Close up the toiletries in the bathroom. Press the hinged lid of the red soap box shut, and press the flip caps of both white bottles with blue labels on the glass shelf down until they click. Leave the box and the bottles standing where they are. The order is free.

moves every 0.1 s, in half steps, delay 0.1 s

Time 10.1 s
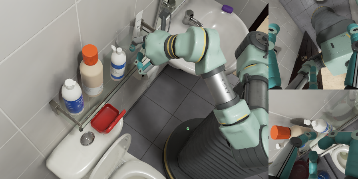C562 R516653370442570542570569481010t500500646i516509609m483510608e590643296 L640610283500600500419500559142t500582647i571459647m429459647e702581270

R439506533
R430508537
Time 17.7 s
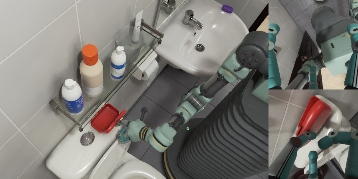C562 R512766351438564545552577462010t500500646i516509609m483510608e594747375 L640610283500600500419500559142t500582647i571459647m429459647e702581270

R450482537496500495500e452486521
R450488537496500495500e453486524
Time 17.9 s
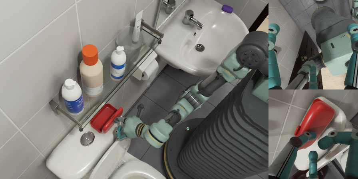C562 R508765354439566544553575461009t500500646i516509609m483510608e591746377 L640610283500600500419500559142t500582647i571459647m429459647e702581270

R450496537e455484528
R452504538496500495500
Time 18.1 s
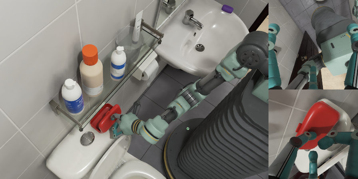C562 R504764356440567544554574460010t500500646i516509609m483510608e587745379 L640610283500600500419500559142t500582647i571459647m429459647e702581270

R454514534
R457522533496500495500
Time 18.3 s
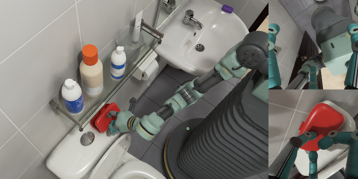C562 R500764359440568543555574460009t500500646i516509609m483510608e584744381 L640610283500600500419500559142t500582647i571459647m429459647e702581270

R461532529496500495500
R467536527496500495500
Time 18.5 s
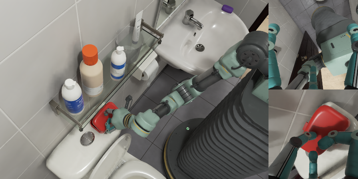C562 R497766362441569542556572459009t500500646i516509609m483510608e582743383 L640610283500600500419500559142t500582647i571459647m429459647e702581270

R474534522496500495500
R482528515
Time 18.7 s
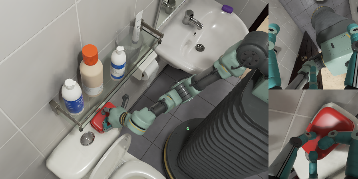C562 R494769364442570542557571458010t500500646i516509609m483510608e580743384 L640610283500600500419500559142t500582647i571459647m429459647e702581270

R491522509496498495500
R495518504
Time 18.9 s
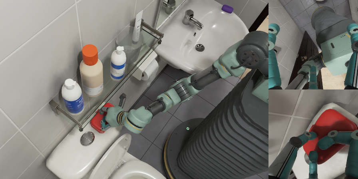C562 R492772365443571541557570458010t500500646i516509609m483510608e580742384 L640610283500600500419500559142t500582647i571459647m429459647e702581270

R501512503497500496500
Rt500501500
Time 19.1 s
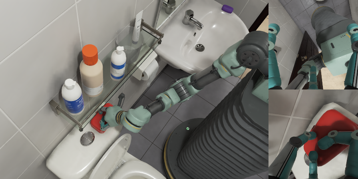C562 R491773366443572540558569457010t500499647i516509609m483510608e579742385 L640610283500600500419500559142t500582647i571459647m429459647e702581270

hold
Rt500503499
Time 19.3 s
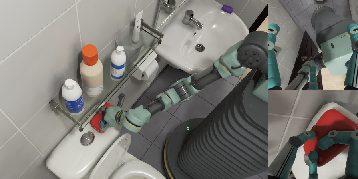C562 R491773366444572540558569457011t500498647i516509609m483510608e579742384 L641610283500600500419500559142t500582647i571459647m429459647e702581270

Rt500504499
R504510502
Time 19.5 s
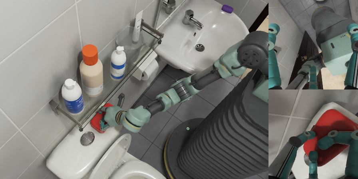C562 R491773366444572540558569457011t500497648i516509609m483510608e579742384 L641610283500600500419500559142t500582647i571459647m429459647e702581270

R504508502t500505498
R504498502
R504484502t500506497
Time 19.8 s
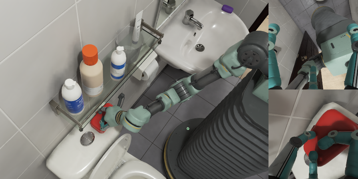C562 R491773366444572540558569457011t500498648i516509609m483510608e579742384 L641610283500600500419500559142t500582647i571459647m429459647e702581270

R504468502e485494506
R504454500
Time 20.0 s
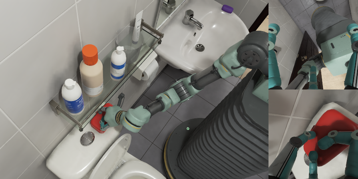C562 R491773366444573540558569457010t500499648i516509609m483510608e579742384 L640610283500600500419500559142t500582647i571459647m429459647e702581270

R518442492t500501499
R535436478t500498501
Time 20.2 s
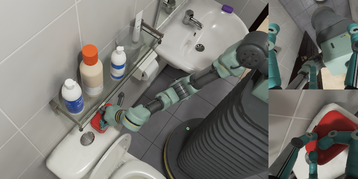C562 R491770366445573540559568457012t500503645i516509609m483510608e578742385 L640610283500600500419500559142t500582647i571459647m429459647e702581270

R562432457t500497501
R585430441
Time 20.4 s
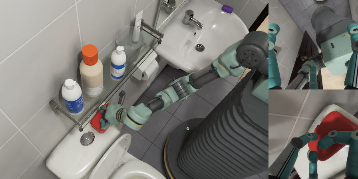C562 R493766365444573540559568457011t500503645i516509609m483510608e577741385 L640610283500600500419500559142t500582647i571459647m429459647e702581270

R601432428t500498501e552520417
R608434424e581522382
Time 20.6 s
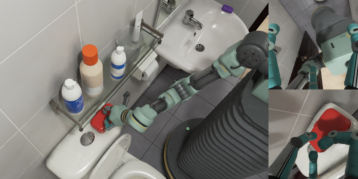C562 R498761361444573540559568457010t500501646i516509609m483510608e579742383 L640610283500600500419500559142t500582647i571459647m429459647e702581270

R605440425e595518365
R599444431e602508360
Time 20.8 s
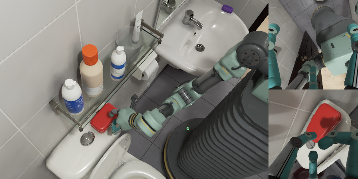C562 R506756355444573539559568457010t500500647i516509609m483510608e584744376 L640610283500600500419500559142t500582647i571459647m429459647e702581270

R583454445e593498376
R564462458e577494401
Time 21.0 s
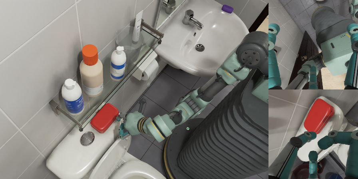C562 R513752349444573539559568457010t500500647i516509609m483510608e591745365 L640610283500600500419500559142t500582647i571459647m429459647e702581270

R541476475
R523486487
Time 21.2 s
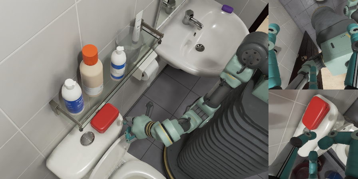C562 R519748345444573539559568457010t500500647i516509609m483510608e598745357 L640610283500600500419500559142t500582647i571459647m429459647e702581270

hold
hold
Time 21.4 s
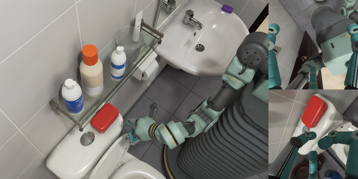C562 R521747344444573540559568457010t500500647i516509609m483510608e601745353 L641610283500600500419500559142t500582647i571459647m429459647e702581270

hold
hold
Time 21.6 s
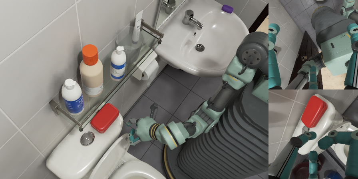C562 R522747344445573540559568457010t500500647i516509609m483510608e602745352 L640610283500600500419500559142t500582647i571459647m429459647e702581270

hold
hold
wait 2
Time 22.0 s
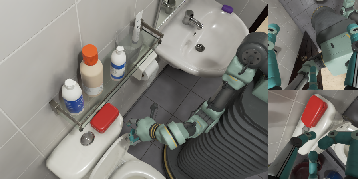C562 R522747343445573540559568457010t500500647i516509609m483510608e602745352 L640610283500600500419500559142t500582647i571459647m429459647e702581270

hold
R502498501t500496502i501501504m499500504
Rt500476507i508505521m492505521
Rt500452508i529517537m471517537
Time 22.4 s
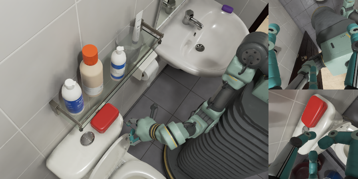C562 R522747343445573540559568457012t500498648i517510611m483510611e602745352 L640610283500600500419500559142t500582647i571459647m429459647e702581270

Rt500434501i543525534m457525534
Rt500442493i546526517m454526517
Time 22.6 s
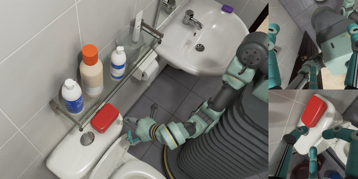C562 R522747343445573540559568457055t500467655i532518638m468518638e602745352 L640610283500600500419500559142t500582647i571459647m429459647e702581270

Rt500464492m470517503
Rt500483494i515508498
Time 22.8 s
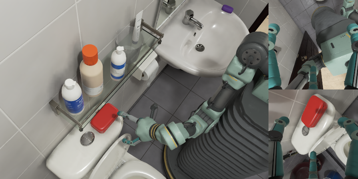C562 R522747343445573540559568457128t500428650i562536649m438536648e602745352 L640610283500600500419500559142t500582647i571459647m429459647e702581270

Rm495503499
hold
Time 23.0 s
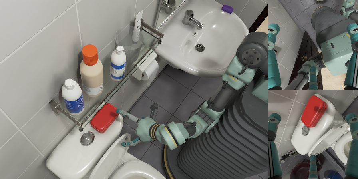C562 R522747343445573540559568457142t500419647i570540647m430540647e602745352 L640610283500600500419500559142t500582647i571459647m429459647e702581270

hold
hold
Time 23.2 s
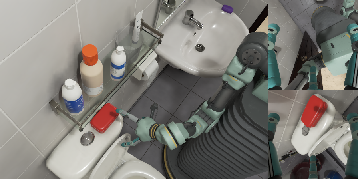C562 R522747343445573540559568457142t500418646i571541647m429541647e602745352 L640610283500600500419500559142t500582647i571459647m429459647e702581270

hold
hold
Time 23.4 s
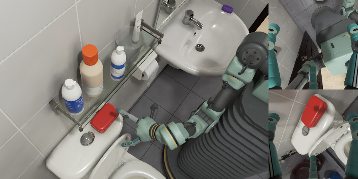C562 R522747343445573540559568457142t500418646i571541647m429541647e602745352 L640610283500600500419500559142t500582647i571459647m429459647e702581270

hold
hold
